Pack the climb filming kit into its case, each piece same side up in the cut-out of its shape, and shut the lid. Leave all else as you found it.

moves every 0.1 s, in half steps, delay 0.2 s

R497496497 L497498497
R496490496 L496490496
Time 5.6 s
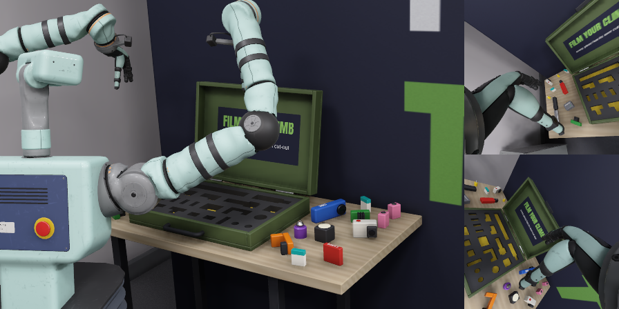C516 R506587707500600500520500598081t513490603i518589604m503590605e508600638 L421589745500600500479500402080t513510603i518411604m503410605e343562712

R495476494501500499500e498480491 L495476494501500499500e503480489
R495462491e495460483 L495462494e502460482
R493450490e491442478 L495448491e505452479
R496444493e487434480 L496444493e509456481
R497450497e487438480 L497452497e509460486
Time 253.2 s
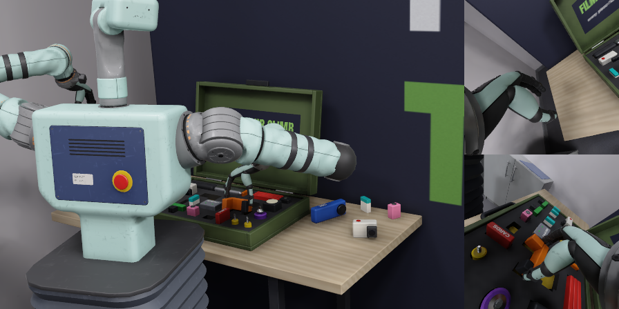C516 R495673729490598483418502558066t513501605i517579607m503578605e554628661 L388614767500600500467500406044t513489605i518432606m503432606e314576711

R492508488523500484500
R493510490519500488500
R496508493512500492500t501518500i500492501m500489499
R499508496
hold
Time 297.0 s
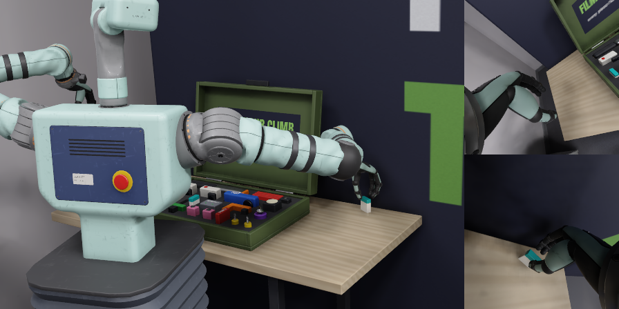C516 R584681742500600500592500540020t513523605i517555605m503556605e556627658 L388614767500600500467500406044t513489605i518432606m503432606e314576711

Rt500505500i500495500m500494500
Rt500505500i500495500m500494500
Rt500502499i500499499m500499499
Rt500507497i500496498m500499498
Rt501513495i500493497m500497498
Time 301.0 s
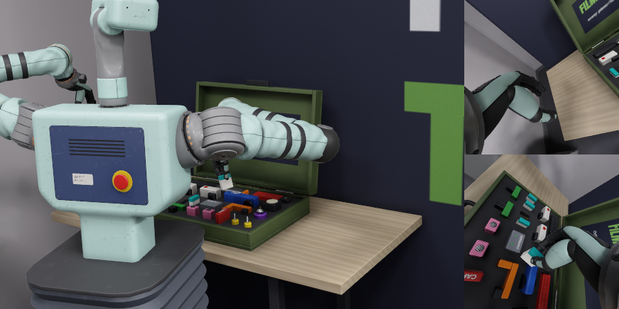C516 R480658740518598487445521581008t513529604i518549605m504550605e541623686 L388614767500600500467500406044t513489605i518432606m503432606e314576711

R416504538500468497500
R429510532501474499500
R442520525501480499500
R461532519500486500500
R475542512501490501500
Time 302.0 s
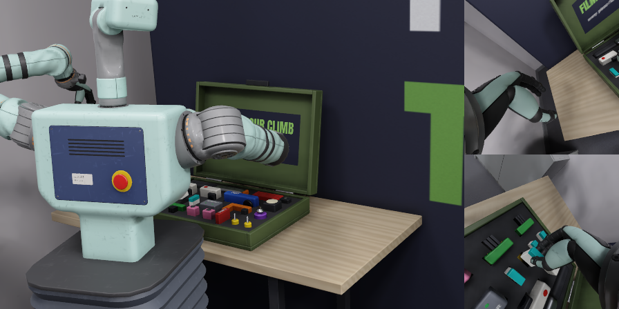C516 R452669754524597493421524557008t513529604i518549605m504550605e518630700 L388614767500600500467500406044t513489605i518432606m503432606e314576711

hold
R503498497
R504498496
hold
hold
hold
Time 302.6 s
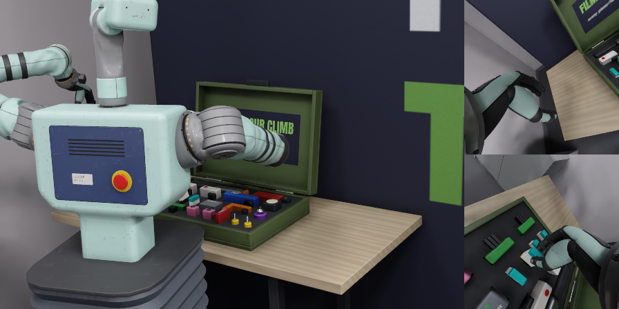C516 R452670754524597494421523557008t513529604i518549605m504550605e518630700 L388614767500600500467500406044t513489605i518432606m503432606e314576711

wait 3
R503500497503500500500
R503502497
R501504499503502500500
R500506497
R499502496
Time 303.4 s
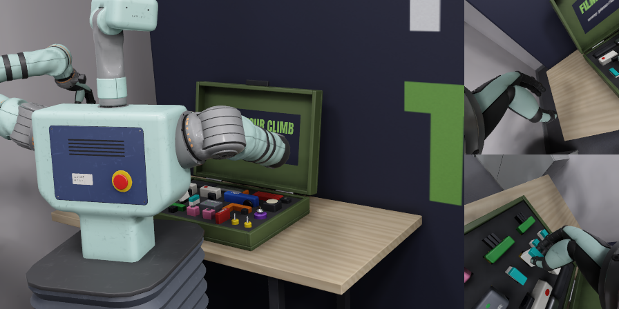C516 R453670754524597495421523557008t513529604i518549605m504550605e519630699 L388614767500600500467500406044t513489605i518432606m503432606e314576711

R497500497500500503500
R504502496504498513500t503513495
R513506494507500526500e526542463
R517510492508500530500e526548455
R516512494509500527500e522542459
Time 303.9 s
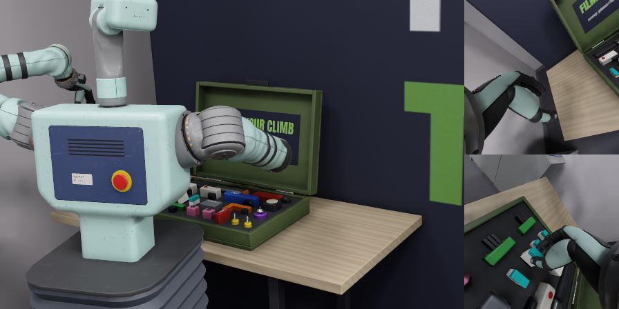C516 R453672754517598497420516558008t514529604i518550605m504550605e520633698 L387614767500600500467500406044t513489605i518432606m503432606e314576711

R510510496506500519500e511530471
R506510497502500509500
hold
hold
hold
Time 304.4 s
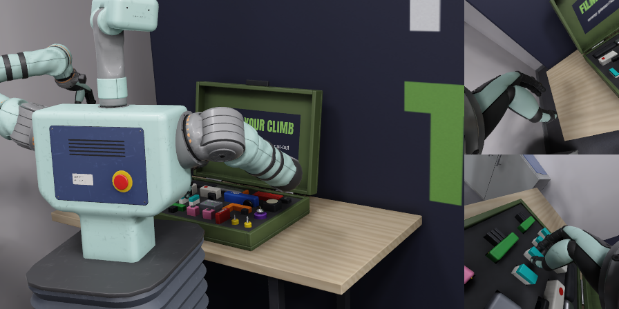C516 R455675753499600502419498558008t515529604i518550605m504550605e525642688 L388614767500600500467500406044t513489605i518432606m503432606e314576711

Rt501513496i499491496
Rt501510497i499493497m500497498
Rt500503499i500498499m500499499
Rt501500500i500501500m500501500
Rt500499500i500501500m500501500
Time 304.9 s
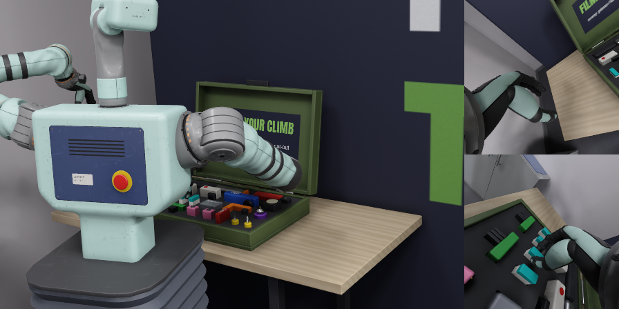C516 R455676753499600502419498558009t514528604i518550605m504550605e525643688 L388614767500600500467500406044t513489605i518432606m503432606e314576711

Rt500498500i500502500m500502500
Rt500498500i500502500m500503500
Rt500497499i500503500m500503500
R503498497t500498500m500503500
R503494497t499499500
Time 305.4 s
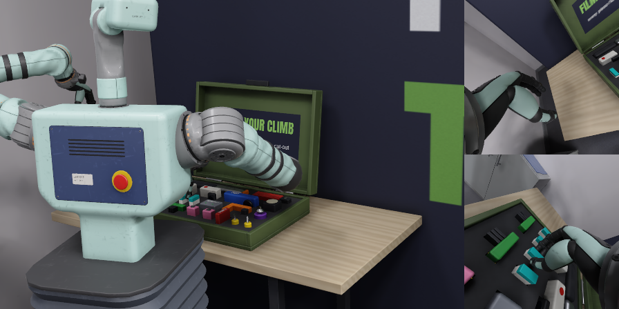C516 R455675753500600502419498558015t514525604i518553605m504553605e525642688 L388614767500600500467500406044t513489605i518432606m503432606e314576711

R500472497
R503450497501502501500t499497500i500503500m500503500
R513444496501510501500
R526448496499520501500i499503500
R537456496497530500500
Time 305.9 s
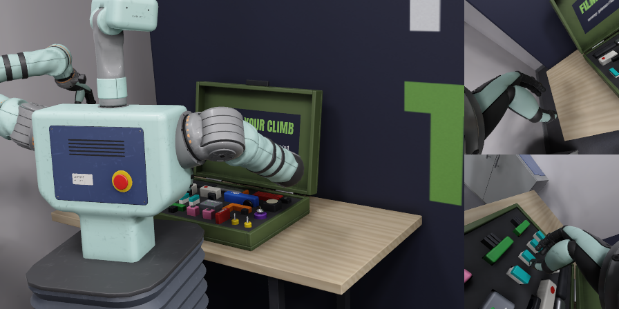C516 R456667753499600502421498561022t513522604i518556605m504557605e527638689 L388614767500600500467500406044t513489605i518432606m503432606e314576711

R543464496500534500500
R544470495500536500500
R546476494499538499500
R547478495499538499500
R545478497500536500500
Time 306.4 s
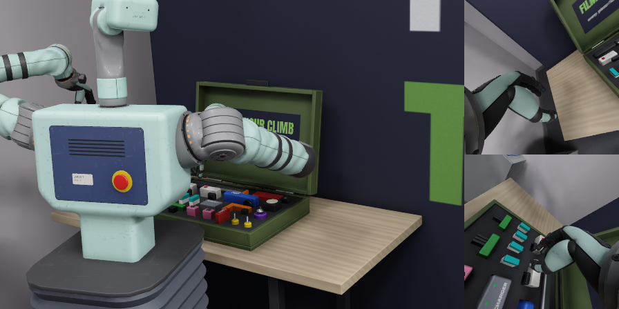C516 R467658752500600502445499583024t513521604i517558605m504558605e535633686 L388614767500600500467500406044t513489605i518432606m503432606e314576711

R544476495500536500500
R544476495500538500500e516488491
R545476497500538500500e513488491
R547478495497536500500
R546478494497536500500
